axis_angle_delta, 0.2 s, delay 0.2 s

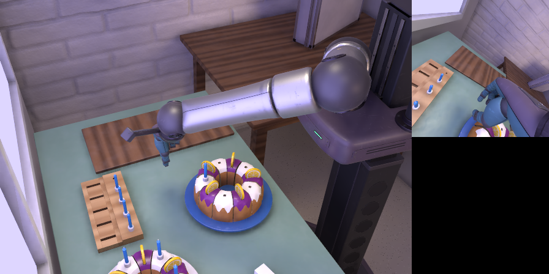R 530 -30 165, -2 1 -100, 1 -100 -1, 10, tips 15 29 125, 15 65 126, 6 44 74, -10 41 66, -22 39 59. Base. Camera 658 795 945, -21 -73 -65, -96 29 0

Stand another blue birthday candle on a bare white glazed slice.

position: 9.3 -3.7 -4.3; rotation: -0.04 -0.09 1.00 11.0; gripper: 1.1; thumb: 0.0 -0.1 0.0; index: 0.0 0.0 0.0; middle: 0.0 0.0 0.0; ring: 0.0 0.0 -0.1; little: 0.0 0.0 0.0
base: 0.0 0.0 0.0
